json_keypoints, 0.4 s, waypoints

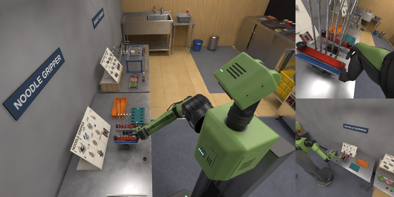R 264 -525 925, 23 -9 -97, -36 -93 0, 21, tips 17 22 107, 17 73 108, 7 44 66, -10 41 59. Base. Camera 437 226 1973, -26 -71 -65, -93 36 -2
{"arm": {"points": [237.0, -514.6, 1041.7, 271.7, -505.9, 925.3, 257.0, -544.4, 925.4], "thumb": [16.6, 22.1, 106.9], "index": [16.6, 72.8, 107.7], "middle": [6.7, 43.7, 66.4], "ring": [-9.9, 41.3, 59.2]}, "base": [0.0, 0.0, 0.000]}

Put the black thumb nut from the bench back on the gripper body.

{"arm": {"points": [233.8, -513.1, 1051.8, 272.1, -506.2, 936.5, 257.7, -544.0, 936.6], "thumb": [16.6, 22.2, 106.9], "index": [16.6, 71.6, 107.7], "middle": [6.7, 43.5, 73.5], "ring": [-9.8, 40.0, 65.4]}}
